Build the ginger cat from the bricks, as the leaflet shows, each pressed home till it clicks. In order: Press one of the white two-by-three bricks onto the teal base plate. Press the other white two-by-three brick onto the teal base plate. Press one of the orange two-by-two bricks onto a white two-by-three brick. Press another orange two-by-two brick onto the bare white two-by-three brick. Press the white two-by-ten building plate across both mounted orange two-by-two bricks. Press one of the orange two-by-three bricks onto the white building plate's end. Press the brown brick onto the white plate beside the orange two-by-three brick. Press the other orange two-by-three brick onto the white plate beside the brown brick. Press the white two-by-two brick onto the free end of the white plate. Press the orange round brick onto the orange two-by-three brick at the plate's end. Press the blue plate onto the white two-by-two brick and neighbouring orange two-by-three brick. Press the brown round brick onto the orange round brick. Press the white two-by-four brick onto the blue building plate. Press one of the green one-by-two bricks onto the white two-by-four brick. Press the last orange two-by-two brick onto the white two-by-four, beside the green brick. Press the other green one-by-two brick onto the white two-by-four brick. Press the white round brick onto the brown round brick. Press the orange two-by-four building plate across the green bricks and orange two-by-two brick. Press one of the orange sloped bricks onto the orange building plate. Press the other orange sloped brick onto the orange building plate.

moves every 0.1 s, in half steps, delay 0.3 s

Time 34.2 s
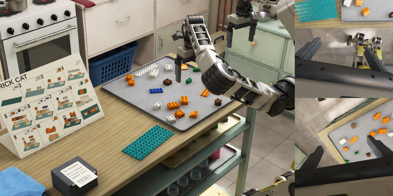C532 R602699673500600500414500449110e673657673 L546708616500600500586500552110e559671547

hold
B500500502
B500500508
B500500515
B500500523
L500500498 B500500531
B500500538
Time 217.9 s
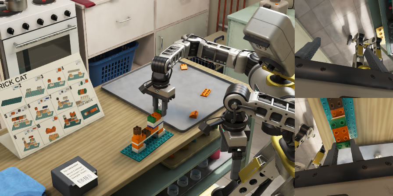C532 R517749615500600500422500563030e550703679 L561708489500600500492500600110e628670470

R500506500
R500508500
R500510500
R500514500
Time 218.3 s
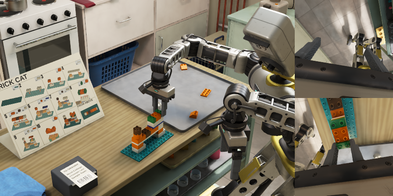C532 R516749615500600500422500563030e550703679 L561708489500600500492500600110e628670470

R500518502
R500520502
R500524502
R500530502
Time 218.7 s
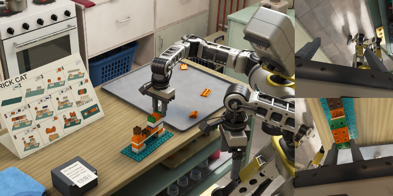C532 R516750615500600500422500563030e550704679 L561708489500600500492500600110e628670470

R500536504
R502540504
hold
hold
R500522502
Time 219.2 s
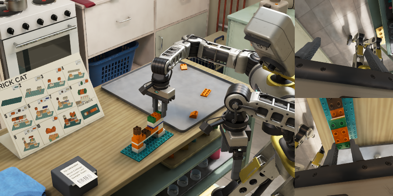C532 R516750615499600500422500563030e550704679 L561708488500600500492500600110e628670470

R500504502502500498510
R500500500
hold
hold
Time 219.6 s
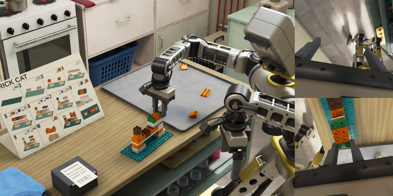C532 R516750615500600500422500563040e550704679 L561708488500600500492500600110e628670470

R500496500
R500482500
R500466504500502500500
R501458516500506500500
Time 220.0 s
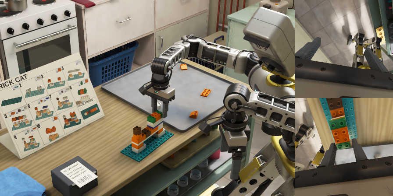C532 R516750615500600500422500563040e550704679 L561708489500600500492500600110e628670470

R500458536500512500504
R500474564500520500500
R501496584500528500500
R502522592500530500500
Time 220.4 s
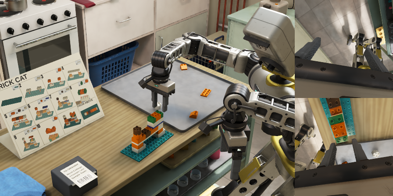C532 R516742619500600500425500567044e552701681 L561708488500600500492500600110e628670470

R501540590500528500500
R501550586500528500500e549520553
R501552584502528500500e549518547
R501550584502526500500e547520541
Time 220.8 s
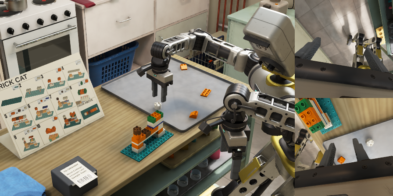C532 R516745638500600500441500581044e561704694 L561708489500600500492500600110e628670470

R501550582500526500500e548518537
R500548572500524500500
R501544556500518500500
R500540536500510500500
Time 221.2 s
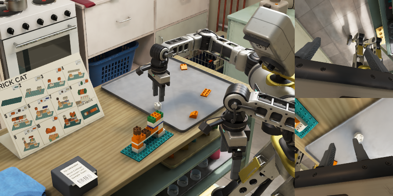C532 R516756657500600500459500591044e571707704 L561708489500600500492500600110e628670470

R499534518500506500500
R500520508
hold
hold
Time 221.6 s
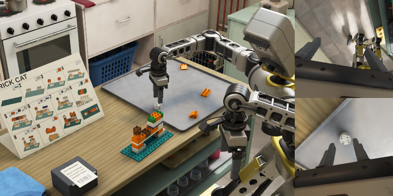C532 R516765666500600500468500595044e576710707 L561708489500600500492500600110e628670470

hold
R500518498
R500534498
R498534498
R498524500
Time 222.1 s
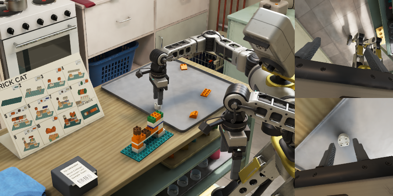C532 R516766666500600500469500595044e576711707 L561708489500600500492500600110e628670470

R500512500
hold
hold
hold
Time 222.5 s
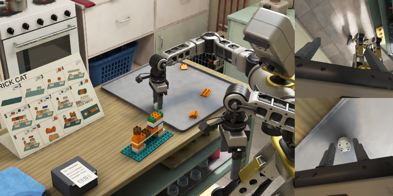C532 R516773666500600500469500595044e576713706 L561708489500600500492500600110e628670470

R500500500500502500460
R500500500500502500460
R500500500500500500470
hold
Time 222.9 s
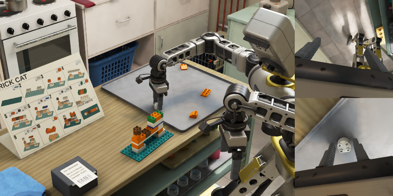C532 R516773666500600500469500595031e576713707 L561708489500600500492500600110e628670470

R500490500
R500474500
R498458494
R495444484500496500500
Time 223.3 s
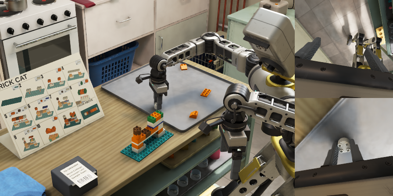C532 R516772666500600500469500595030e576712707 L561708489500600500492500600110e628670470

R490438465502492500500
R483438443500488500500
R478442427500484500500e450472461
R475444419500484500500
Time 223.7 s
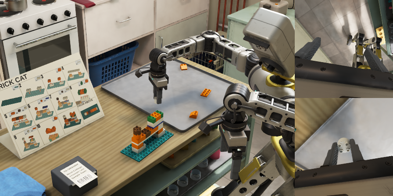C532 R515761662500600500466500594030e573710705 L561708489500600500492500600110e628670470

R475444417500484500500
R475446417500482500500
R475450417500482500500
R473456415500482500500
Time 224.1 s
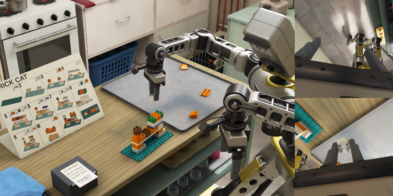C532 R510748645500600500455500589030e562704695 L561708489500600500492500600110e628670470

R473468411500480500500
R470482408500480500500
R470494406500480500500
R470500404498480502500
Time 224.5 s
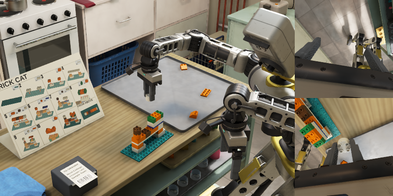C532 R505738626500600501443500582030e551699679 L561708489500600500492500600110e628670470

R470502404498480502500
R472506407500480500500
R475510419500482500500
R480516435500486502500
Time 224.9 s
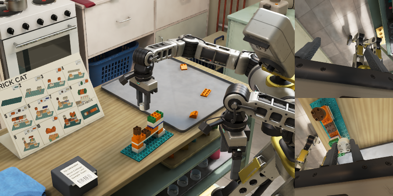C532 R499738605500600500431500572030e544697659 L561708489500600500492500600110e628670470

R485520455498490502500
R490524473
R495520488500498500500
R500510496
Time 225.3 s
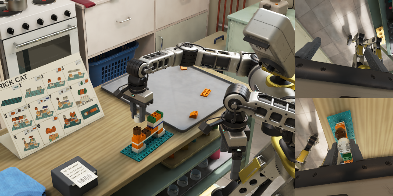C532 R495741590500600500423500564030e542698643 L561708489500600500492500600110e628670470

hold
hold
hold
R500506502500496500500
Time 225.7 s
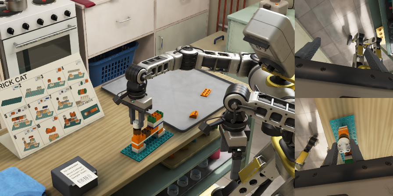C532 R494744588500600500423500563030e542700641 L561708489500600500492500600110e628670470

R500510502500492500500
R500508502
R500504500
hold
hold
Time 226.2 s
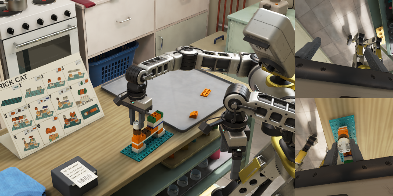C532 R494745588500600500420500560030e542700642 L561708489500600500492500600110e628671470

R500500498
R500502498
R500504498
R500508500
R500510500
R500514502
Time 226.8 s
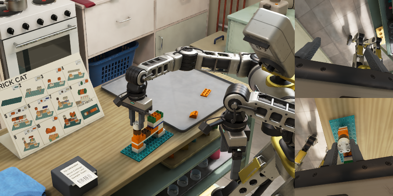C532 R494745588500600500420500560030e542701641 L561708489500600500492500600110e628671470

R500518502
R502524502
R502528502
R500530502
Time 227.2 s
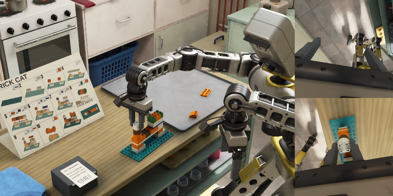C532 R494746588499600500420499560030e542701642 L561708489500600500492500600110e628670470

R500532504
R500536504
R500542504
R500546504
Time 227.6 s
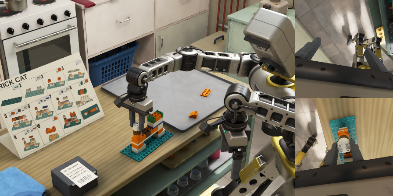C532 R494747588499600500420499561030e541701642 L561708489500600500492500600110e628670470

hold
hold
R500524502
R500504502502500496510
R500500500
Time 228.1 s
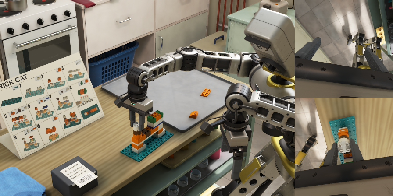C532 R494747588499600499420499560030e541701642 L561708489500600500492500600110e628671470

R502492500
R502476500
R502464504
R513456519
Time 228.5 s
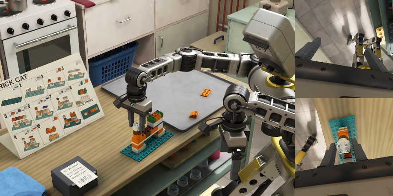C532 R494747588500600500420500560040e542701642 L561708489500600500492500600110e628671470

R529456544500498500504
R544472567500496500500
R555492583500496500500
R560506591500496500500
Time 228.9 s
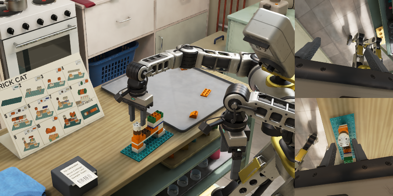C532 R496739591500600500420500560040e542697648 L561708488500600500492500600110e628670470

R562510592500496500500
R564512590500496498500
R564514590500496498500
R562518590500496498500e558512591
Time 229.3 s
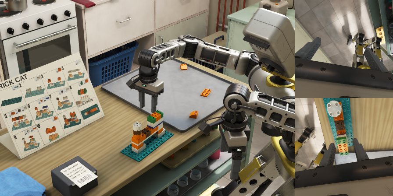C532 R508737610499600500418499558044e548698672 L561708489500600500492500600110e628671470

R561524588500496498500e565512586
R563528586502496498500
R563528586502496498500
R563528586500496498500
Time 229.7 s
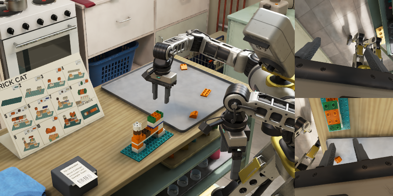C532 R521740630499600500417500555044e560701693 L561707489500600500492500600110e628670470

R563528584500496500500
R563528584500496500500
R565528584500496498500
R565528582500496498500
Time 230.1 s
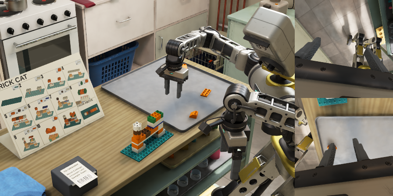C532 R535747649500600500415500553044e579706708 L561708489500600500492500600110e628670470

R565526582502496500500
R567526580502496500500
R569528580500496498500
R571528580500496498500e624510493 Le500502500
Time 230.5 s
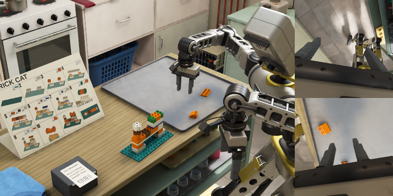C532 R548753667500600500413500550044e604709717 L561708489500600500492500600110e628670470

R571528576500496500500e617512479
R566526566e605508474
R558524557502498500500
R541526542502498500500
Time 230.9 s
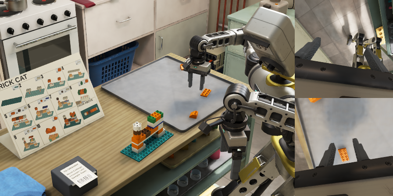C532 R563759685500600500412500547044e632711716 L561708489500600500492500600110e628670470

R526528525500498498500
R513518511
hold
hold
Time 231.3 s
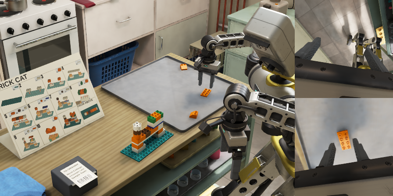C532 R574765696500600500411500546044e645711712 L561708489500600500492500600110e628670470

hold
R496522502
R492544502
R494540502
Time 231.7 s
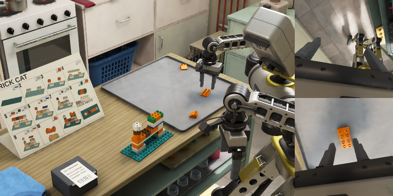C532 R575766697500600500411500545044e646710712 L561708489500600500492500600110e628670470

R498524502
R500512500
hold
hold
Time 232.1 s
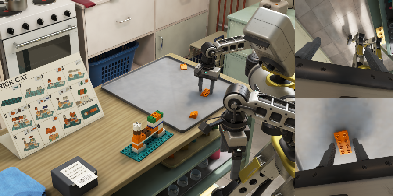C532 R574774698500600500411500545044e644710712 L561708489500600500492500600110e628670470

hold
R500500500500500500460
R500500500500500500460
R500500500500500500466
hold
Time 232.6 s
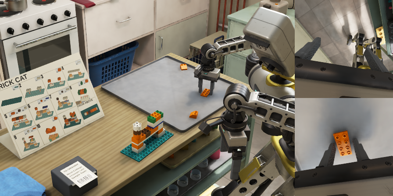C532 R574774698500600500411500545035e644709712 L561708489500600500492500600110e628670470

R500490500e504508498
R500472500e506506500
R492454492e494502504
R479444477e473506512
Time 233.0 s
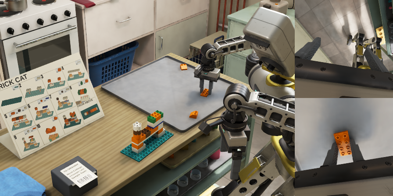C532 R574773698500600500411500545030e644710712 L561708489500600500492500600110e628670470

R459446458500504500500
R440456441500506500500
R430466428500506500500
R427470422500506500500
